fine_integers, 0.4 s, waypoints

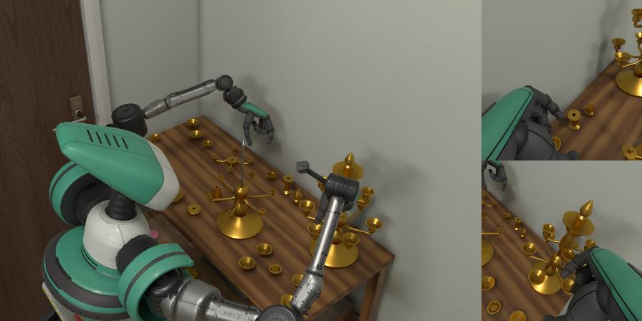R 518 -271 308, -9 24 -97, 92 40 1, 38, tips 15 11 125, 15 83 125, 6 44 74, -10 40 66, -21 39 60. L 677 195 188, -22 -45 -87, -89 45 -1, 30, tips 15 -16 124, 15 -79 125, 6 -43 75, -10 -40 66, -22 -39 60. Base. Camera -357 -1043 1336, 49 63 -61, 81 -59 4
51827,-27087,30840,-16012,-24451,-2186,3760,1519,1061,12462,1515,8292,12542,608,4350,7416,-980,4039,6636,-2134,3918,5970,67671,19523,18790,13941,-22816,3860,3036,1487,-1557,12424,1545,-7860,12528,608,-4328,7451,-968,-3990,6637,-2152,-3908,5999,0,0,0

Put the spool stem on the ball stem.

51731,-27050,30894,-16014,-24462,-2191,3740,1518,1052,12461,1520,8291,12542,606,4351,7426,-984,4051,6640,-2094,3847,5964,67587,19566,18863,13953,-22825,3876,3065,1487,-1556,12426,1548,-7873,12528,610,-4329,7462,-970,-3990,6646,-2118,-3902,6035,-85,-2236,-1630
